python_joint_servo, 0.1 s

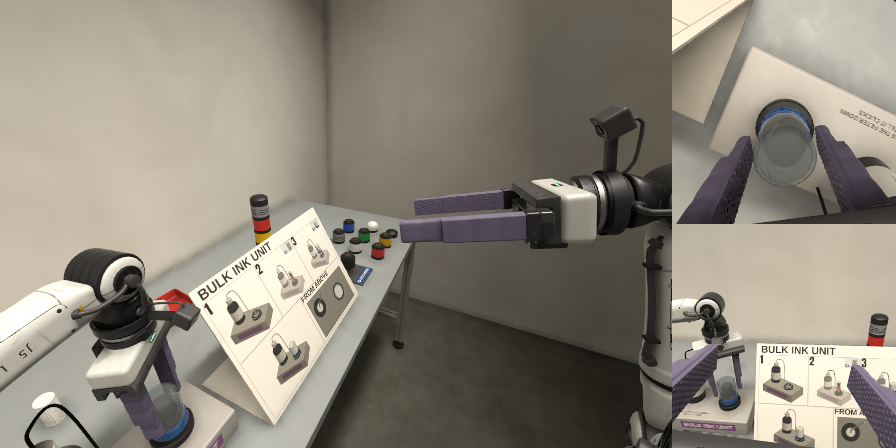R joints -6 44 72 133 -71 88 0, 348 -362 429, 82 52 -23, 49 -85 -18, 128. L joints 78 -2 -75 54 -108 95 -67, 544 -23 119, 0 0 -100, -86 51 0, 62. Torso joints 372. Base. Camera 142 -57 592, 70 -56 -44, -63 -78 0
right.servo_j([-0.101, 0.770, 1.257, 2.326, -1.246, 1.538, -0.008])
right.gripper.move(0.128)
left.servo_j([1.364, -0.040, -1.315, 0.946, -1.891, 1.655, -1.165])
left.gripper.move(0.062)
torso.move(0.372)
base.move(0.000, 0.000, 0.000)

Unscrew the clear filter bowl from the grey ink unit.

right.servo_j([-0.101, 0.771, 1.257, 2.326, -1.246, 1.537, -0.007])
left.servo_j([1.383, -0.036, -1.354, 0.946, -1.853, 1.635, -1.630])
